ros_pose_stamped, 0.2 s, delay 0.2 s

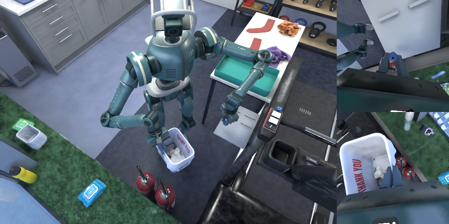R 437 -271 1024, 47 4 -88, 8 -100 0, 5. L 425 143 978, 1 -1 -100, 100 -7 1, 22. Base. Camera 807 -414 1990, -50 24 -83, 46 89 -2
right_pose: {position: {x: 0.4369, y: -0.2706, z: 1.0241}, orientation: {x: -0.969, y: -0.040, z: -0.245, w: 0.010}}
right_gripper: {position: 0.0047}
left_pose: {position: {x: 0.4248, y: 0.1429, z: 0.9776}, orientation: {x: 0.732, y: 0.681, z: -0.001, w: 0.005}}
left_gripper: {position: 0.0216}
base: {forward: 0.0000, left: 0.0000, turn_left: 0.000}

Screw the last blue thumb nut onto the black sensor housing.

right_pose: {position: {x: 0.4366, y: -0.2703, z: 1.0248}, orientation: {x: -0.969, y: -0.040, z: -0.245, w: 0.011}}
right_gripper: {position: 0.0044}
left_pose: {position: {x: 0.4242, y: 0.1455, z: 1.0763}, orientation: {x: 0.648, y: 0.762, z: -0.001, w: 0.000}}
left_gripper: {position: 0.0000}
base: {forward: 0.0001, left: -0.0002, turn_left: 0.000}
